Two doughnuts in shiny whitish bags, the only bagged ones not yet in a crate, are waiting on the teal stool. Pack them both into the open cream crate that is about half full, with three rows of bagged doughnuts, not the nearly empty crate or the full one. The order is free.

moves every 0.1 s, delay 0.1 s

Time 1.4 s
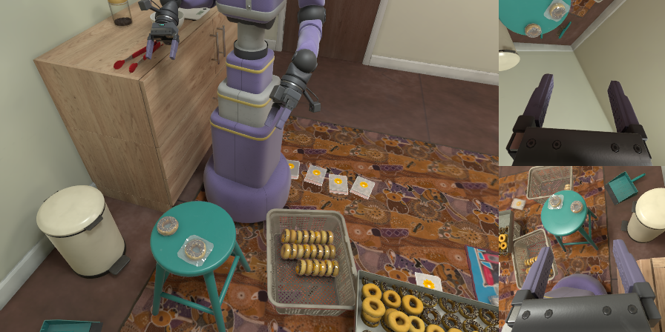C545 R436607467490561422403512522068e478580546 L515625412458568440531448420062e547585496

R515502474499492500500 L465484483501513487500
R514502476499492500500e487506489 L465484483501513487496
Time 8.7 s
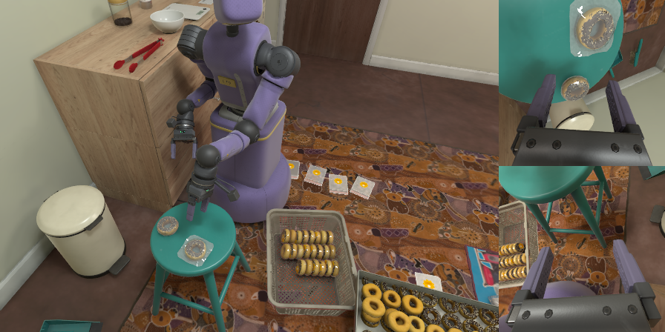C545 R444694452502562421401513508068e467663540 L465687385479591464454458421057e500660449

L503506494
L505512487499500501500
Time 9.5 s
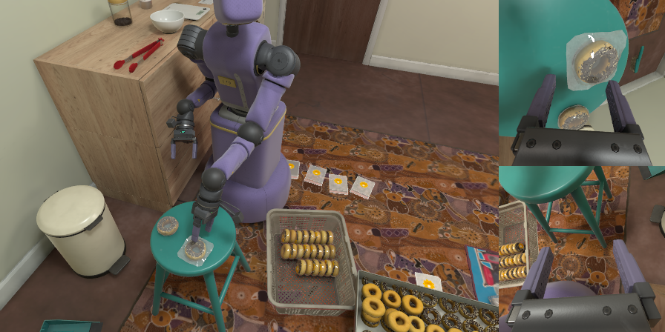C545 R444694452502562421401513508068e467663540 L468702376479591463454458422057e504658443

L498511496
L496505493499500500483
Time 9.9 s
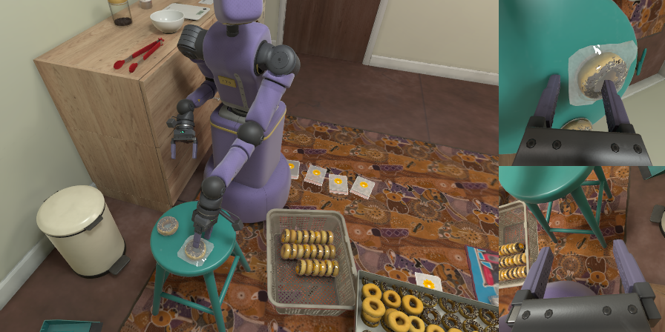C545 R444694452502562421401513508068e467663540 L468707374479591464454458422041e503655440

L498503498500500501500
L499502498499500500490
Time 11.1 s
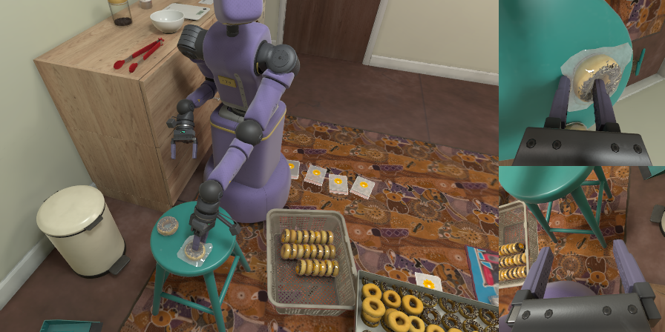C545 R444694452502562421401513508068e467664540 L466708372479591463454458422025e502651437

hold
hold
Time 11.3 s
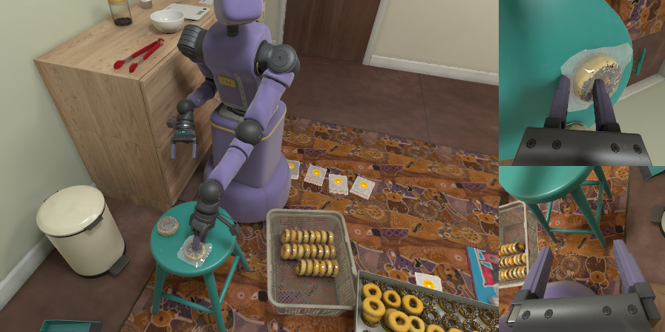C545 R444694452502562421401513508068e467664540 L466708372479591464454458422025e502651436

hold
L501503501499500500497
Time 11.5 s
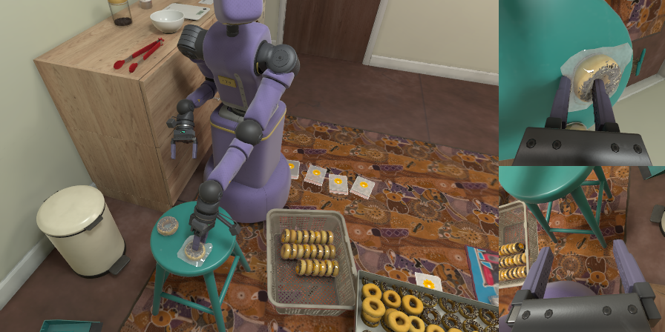C545 R444694452502562421401513508068e467664540 L466708372479591464454458422023e502651436

L501503501
L500503501500500500497
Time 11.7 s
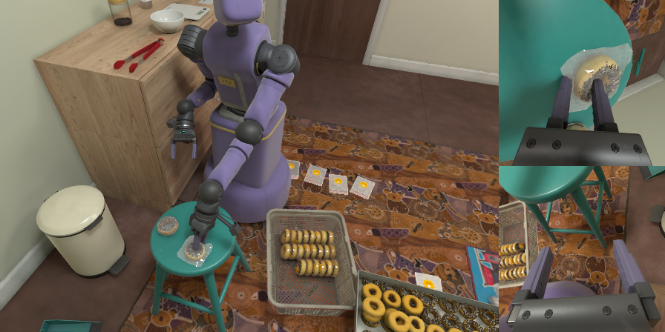C545 R444694452502562421401513508068e467664540 L466708372479590463454457422022e502651437

hold
L501503501500500500497
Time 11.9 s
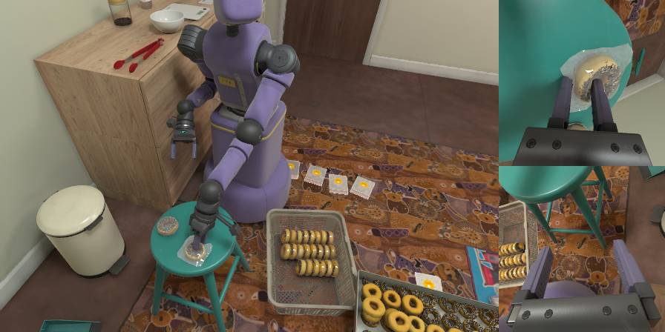C545 R444694452502562421401513508068e467664540 L466708372479590463454457422021e502651437

hold
L501502501500500500497
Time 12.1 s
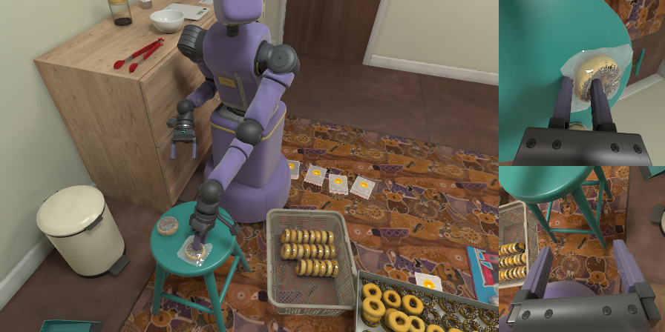C545 R444694452502562421401513508068e467664540 L466708372479590463454457422019e502651437

hold
L501502501501500500497
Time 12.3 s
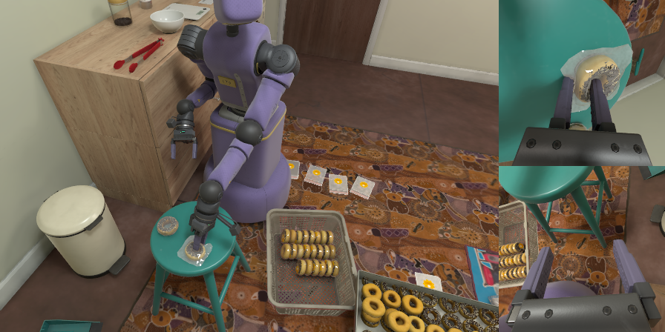C545 R444694452502562421401513508068e467664540 L466708372479590463454457422018e502651437

hold
L501503501500500500497
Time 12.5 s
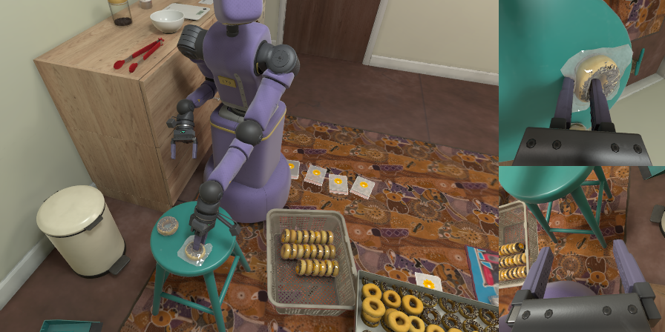C545 R444694452502562421401513508068e467664540 L466708371478590463455457422018e502651437

hold
L500502501500500500497e505500496
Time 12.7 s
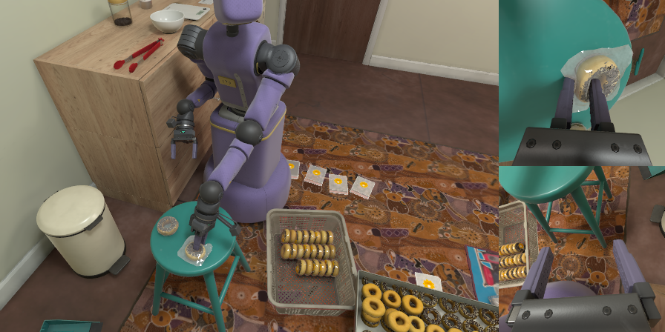C545 R444694452502562421401513508068e467663540 L466708371478590463455457422017e502651437

Le508499493
L501502502501500500497e508498493
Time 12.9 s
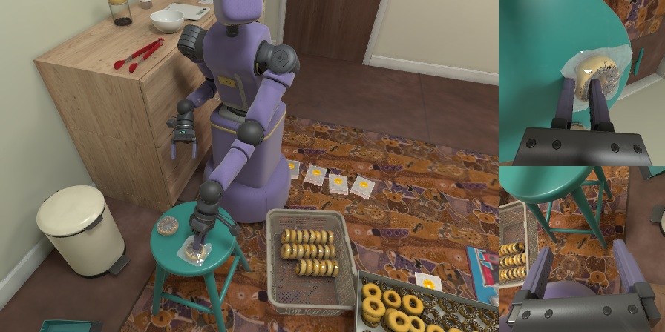C545 R444694452502562421401513508068e467664540 L466708371478590462455457422016e503652436

Le508497493
L501503501501501500497
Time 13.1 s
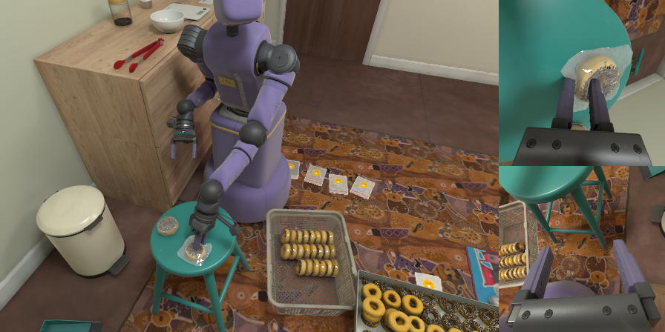C545 R444694452502562421401513508068e467663540 L466708372478590463455457422016e505651435

L502500501e508499494
L503491503500500499497e514505497
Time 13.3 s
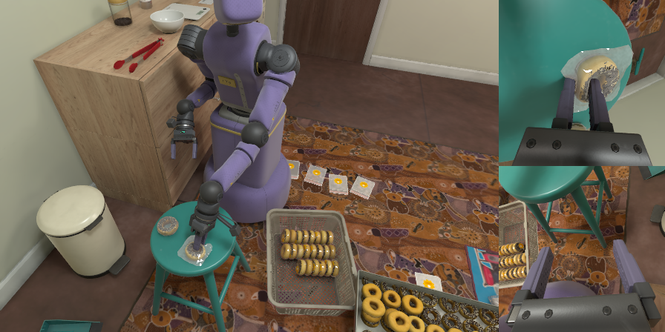C545 R444694452502562421401513508068e467663540 L466708371478590463454457422015e506651434

L508483506500498499497
L517473511501495500497
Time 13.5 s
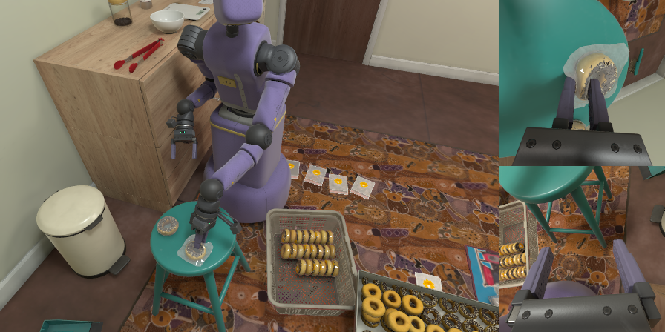C545 R444694452502562421401513508068e467664540 L467705372479590463455457422014e510652433

L527467515501491500497
L536469520501488500497
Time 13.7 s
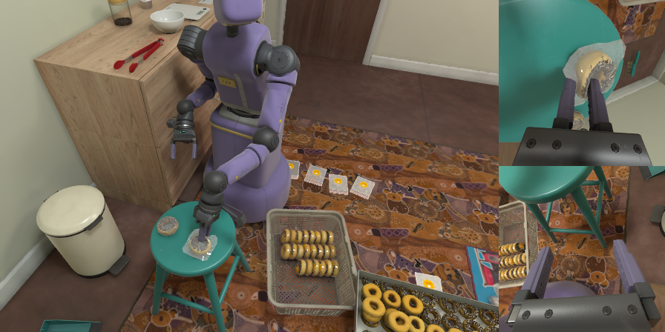C545 R444694452502562421401513508068e467664540 L472699375480591462459458419014e515656435

L542474523502486500497
L545481525502485500497
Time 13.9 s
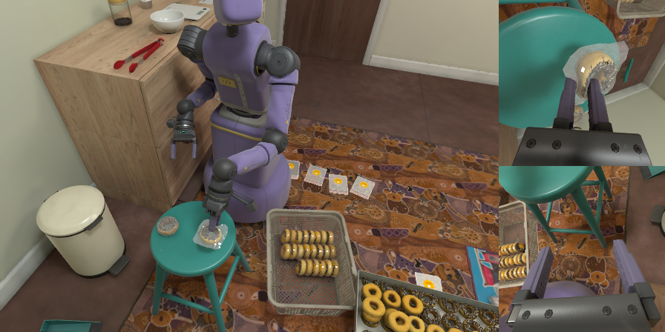C545 R444694452502562421401513508068e467664540 L480692379484591461467458416014e522659438

L547489526502485500497
L549500526502486500497
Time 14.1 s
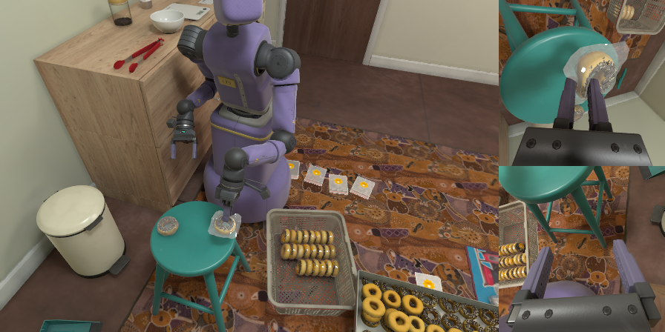C545 R444694452502562421401513508068e467664540 L490688385488591461477459412013e529663441

L548510527501486499500e535509527
L546519527501485499497e533507531
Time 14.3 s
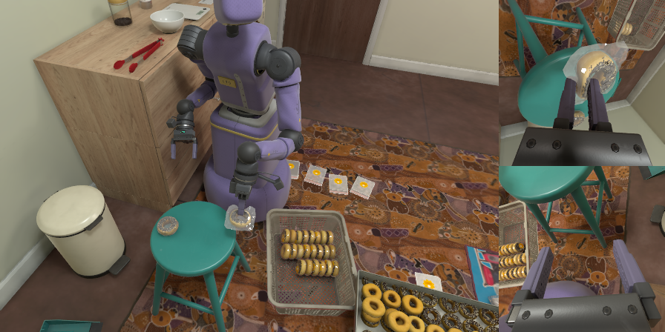C545 R444694452502562421401513508068e467664540 L500689391491591461486460410013e537665447

L543526525502485499500e528505534
L540532524502486500497e521505537
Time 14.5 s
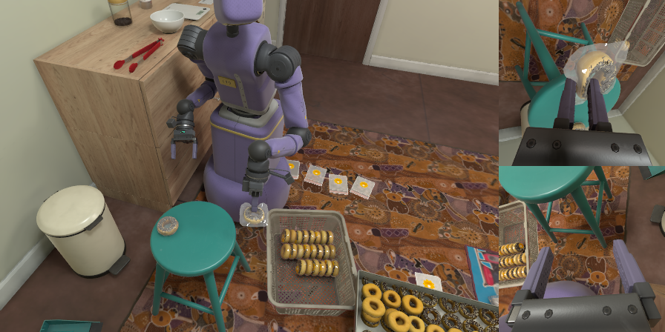C545 R444694452502562421401513508068e467664540 L510693396496592461497460408013e544667454

L537536524502486500500e515504539
L536538524501485499497
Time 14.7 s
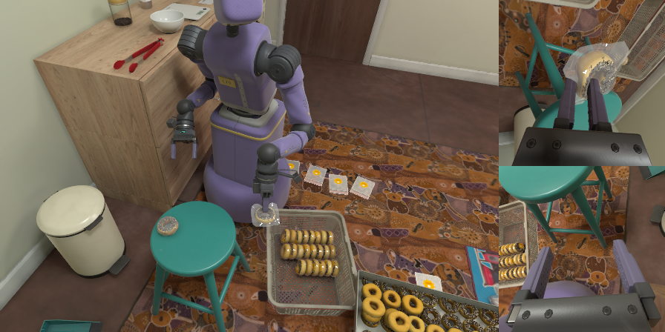C545 R444694452502562421401513508068e467664540 L516699400499592461504461408013e549668462

L535538523501485499500
R500501501 L534539522501486500497
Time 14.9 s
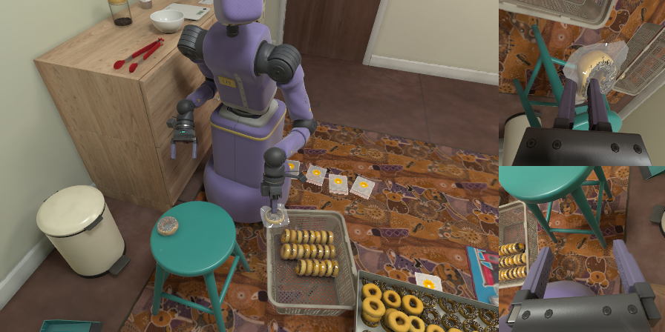C545 R444694452502562421401513508068e467664540 L526709407505593463517463409013e551668471

L534539522501486500500
L533539522501485500500
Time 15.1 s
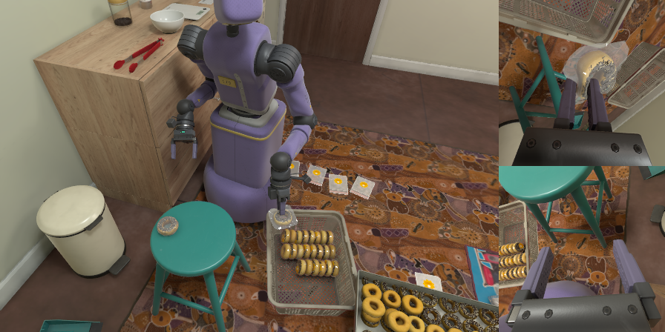C545 R444694452502562421401513508068e467664540 L533718412508593464526464411013e552668477

L533539522501485499500e500498515
L533539521502486499497
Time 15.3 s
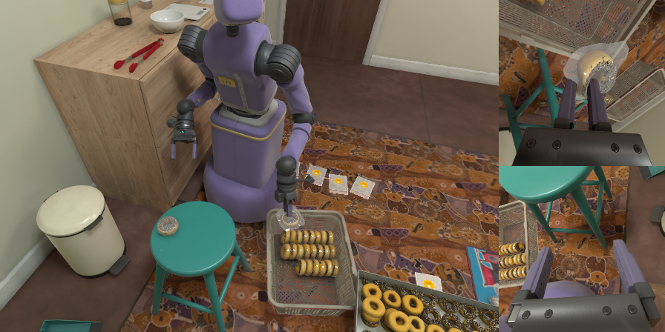C545 R444694452502562421401513508068e467664540 L540726417512593466537464414013e552668483

L534539521502486500500
L533539520501486500500
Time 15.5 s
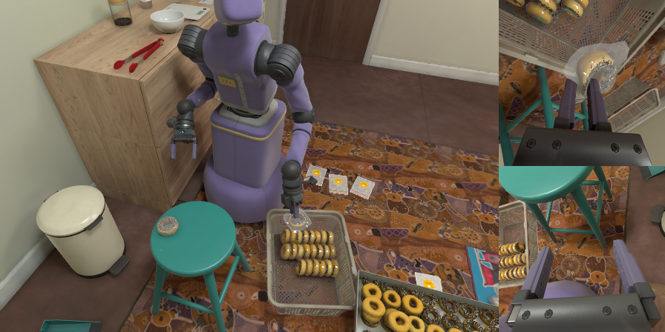C545 R444694452502562421401513508068e467663540 L547735421516594469545466418013e552667485

L532540519501486500497
L532540516501487500500
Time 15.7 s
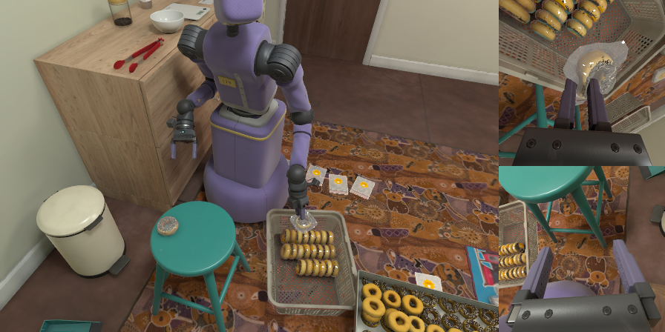C545 R444694452502562421401513508068e467663540 L555744426519594472554466423012e551668485

L529539513501490500500
L521533507500495500500
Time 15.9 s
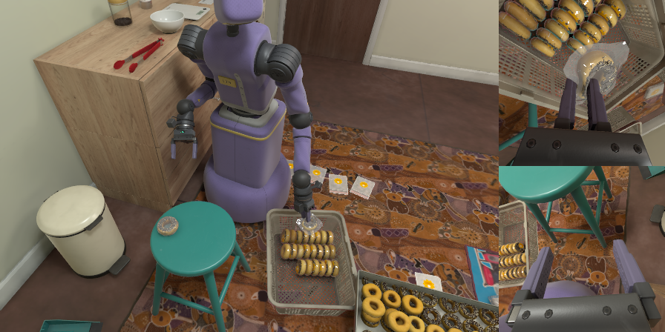C545 R444694452502562421401513508068e467663540 L562753430521594475561467428012e549669482

L514526502
L508518500
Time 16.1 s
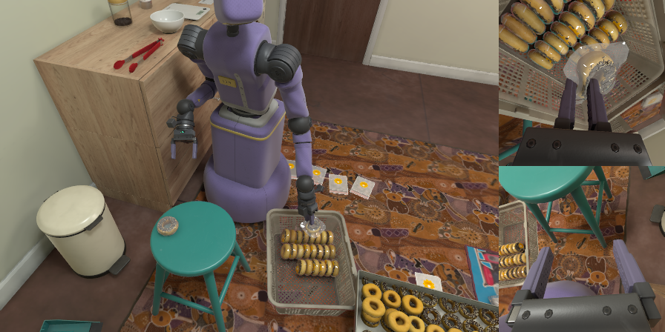C545 R444694452502562421401513508068e467663540 L566759431522594475563467430012e548670476

L497516502501500502500e493498468
L500511501501500501503e491496464
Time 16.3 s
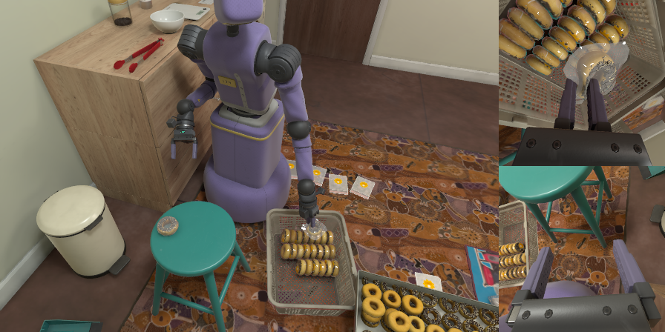C545 R444694452502562421401513508068e467663540 L566763431521595475563467430012e546670469

L511502498500499498500e493496475
L510499498500499497509e498498490
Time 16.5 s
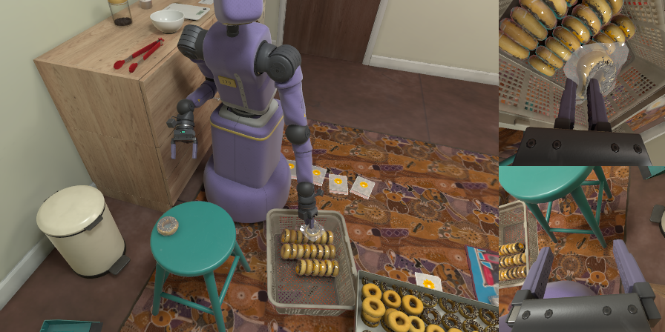C545 R444694452502562421401513508068e467664540 L567764431521595475563467430012e544669461

L503501500500500499500e500500498
L500501500500500500507
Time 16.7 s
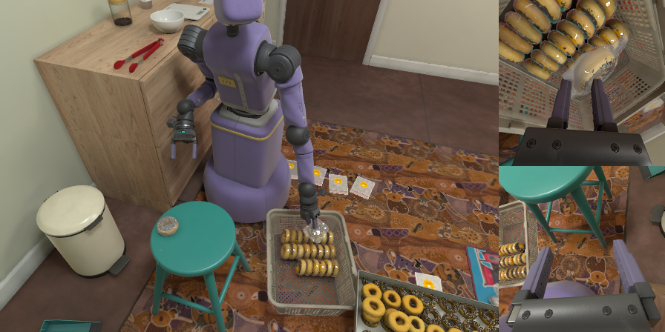C545 R444694452502562421401513508068e467664540 L568764430523594475563467430022e544669459

hold
L500501501500500500511
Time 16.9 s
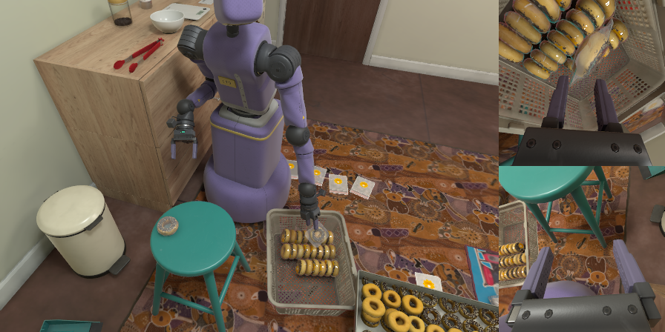C545 R444694452502562421401513508068e467664540 L568764430522594475563467430029e544669459

hold
hold
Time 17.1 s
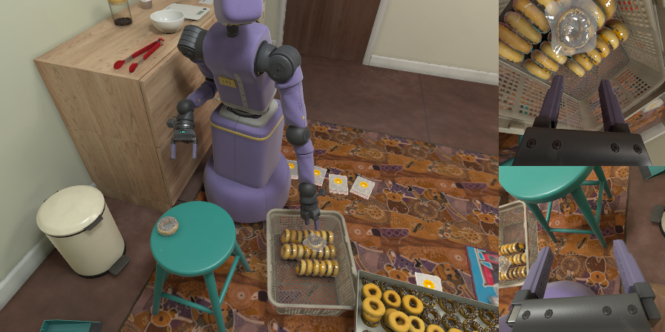C545 R444694452502562421401513508068e467664540 L568764430522594475563467430040e544669459

hold
hold
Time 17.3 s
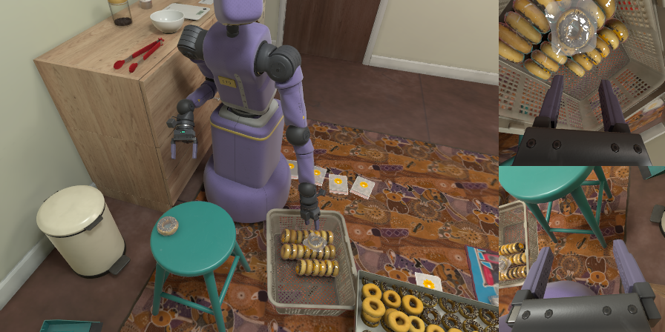C545 R444694452502562421401513508068e467664540 L568764430522594475563467430040e544669459

hold
L499500500
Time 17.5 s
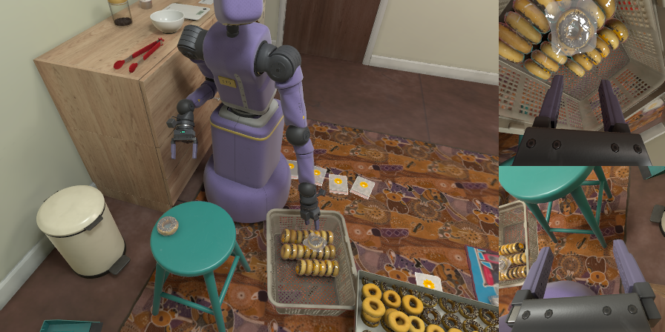C545 R444694452502562421401513508068e467664540 L568764430522594475563467430040e544669459

Le502500503
L499501500
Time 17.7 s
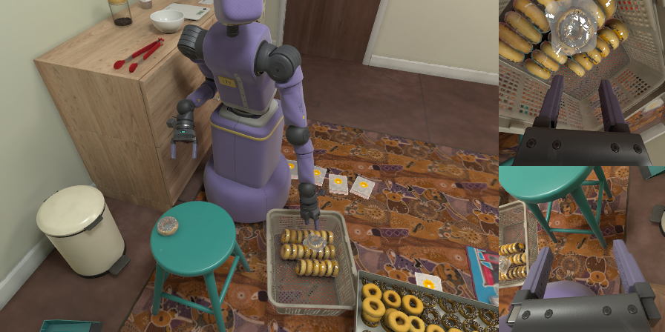C545 R444694452502562421401513508068e467663540 L568764430522594475563467430040e544668459

hold
hold
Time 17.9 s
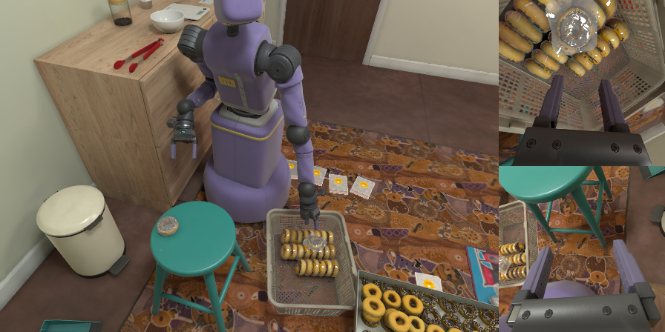C545 R444694452502562421401513508068e467663540 L568764430522594475563467430040e544669460

L494498502500500501500
L493491502500500500500
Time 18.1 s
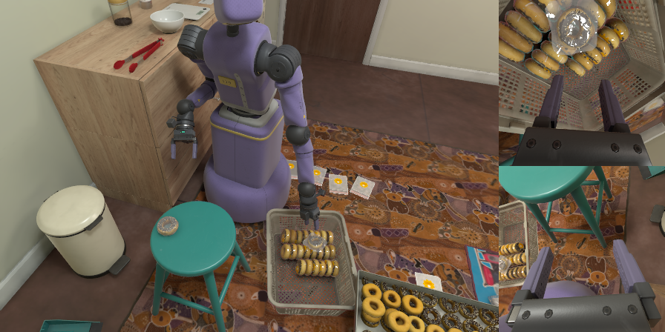C545 R444694452502562421401513508068e467663540 L567764430522594476563467430040e544669460

L496485501e519499535
L489482500499502500500e509499532
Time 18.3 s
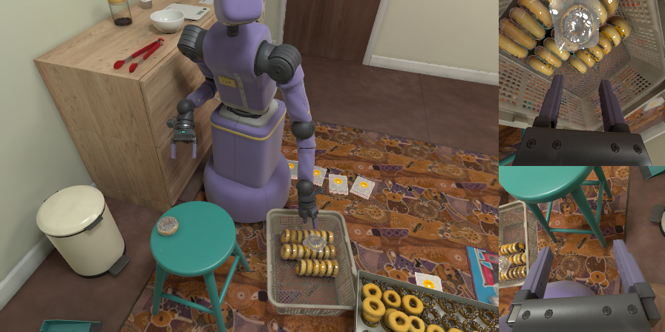C545 R444694452502562421401513508068e467663540 L566761431522594476563467430040e549668468

L476474499499505500500e503499536
L465467497499508500500e495500537
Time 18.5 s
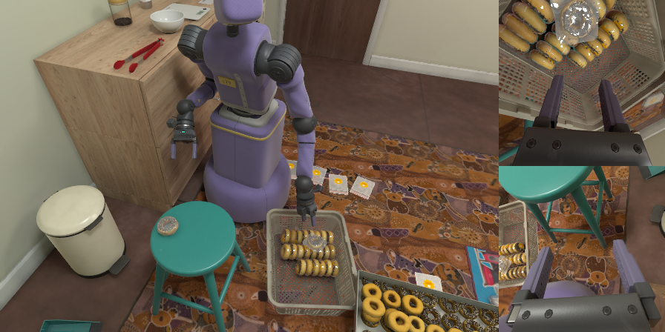C545 R444694452502562421401513508068e467664540 L563757431522594475562467429040e551668475

L460466494499512500500e490501530
L458467492498516500503e493500520
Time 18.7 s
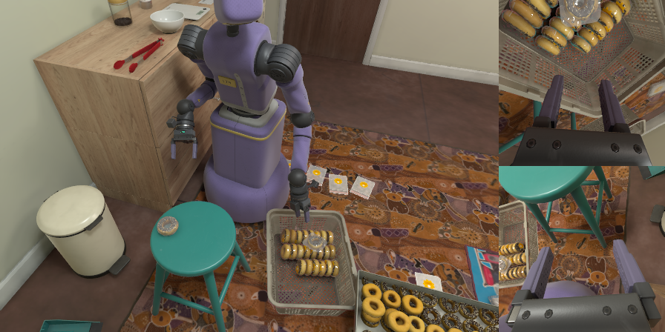C545 R444694452502562421401513508068e467663540 L555749430520594473557466425040e551668483

L456468491498517501500
L455468490498517501500
